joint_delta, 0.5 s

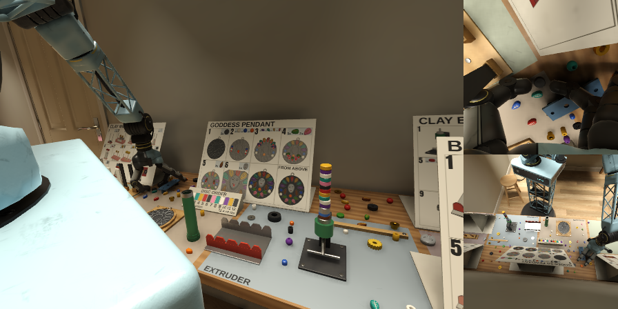R joints -79 65 -23 78 31 39 54, 406 731 789, 6 5 -100, 99 -14 5, 28, tips 0 -27 158, 30 124 158, 0 24 161, -30 125 157. Torso joints 564. Camera 153 -163 1141, 59 77 -26, 78 -62 -8

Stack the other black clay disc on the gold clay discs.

R501501501500500499500490t500505500i500502499m500494499r500500500
